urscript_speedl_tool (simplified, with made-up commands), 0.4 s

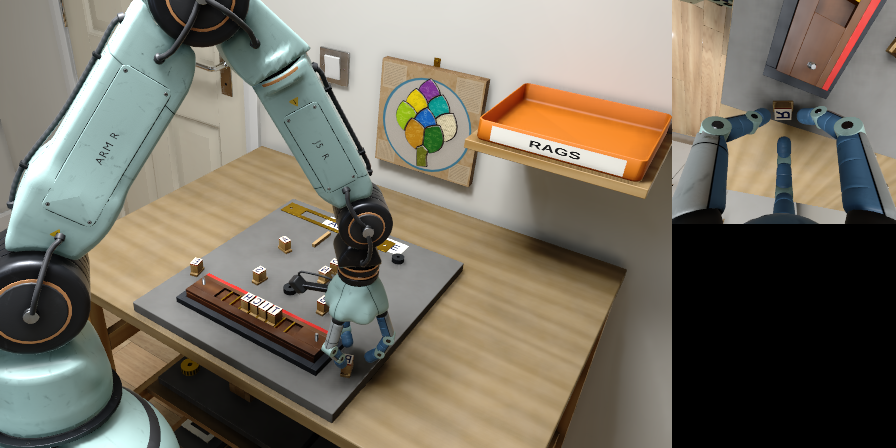R 51 672 703, 1 100 0, 68 0 73, 36, tips 0 -26 147, 22 13 146, -22 13 146. Base. Camera 739, 2 53 85, 100 -4 0

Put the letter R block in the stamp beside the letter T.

speedl(in_tool([0.000, -0.001, 0.033, 0.00, 0.00, 0.00]), a=5)
rq_move(191)
set_thumb([0.000, 0.000, 0.000])
set_index([0.000, 0.000, 0.000])
set_middle([0.000, 0.000, 0.000])
set_base([0.000, 0.000, 0.000])
